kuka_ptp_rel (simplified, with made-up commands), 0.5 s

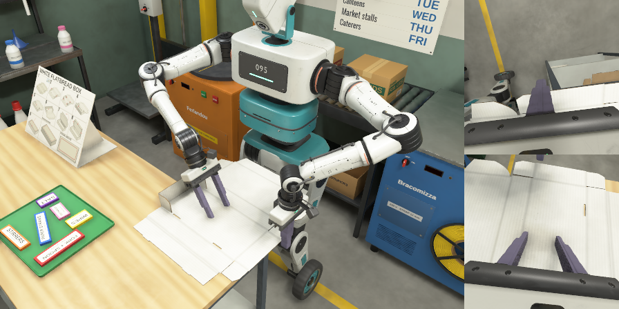R joints 82 23 -108 95 -89 40 -20, 433 54 839, 1 51 -86, 100 -3 0, 65. L joints 97 61 -122 110 84 -64 -42, 404 312 835, 0 0 -100, 100 -2 0, 0. Torso joints 391. Base. Camera 1120 746 1784, -60 -54 -59, -66 75 -2

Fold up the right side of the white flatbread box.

R: PTP_REL {A1 0.19, A2 0.69, A3 -0.14, A4 1.00, A5 -0.41, A6 -0.15, A7 0.44}
R: GRIP(65.8)
L: PTP_REL {A1 0.03, A2 -1.79, A3 1.20, A4 1.09, A5 0.03, A6 -1.12, A7 2.82}
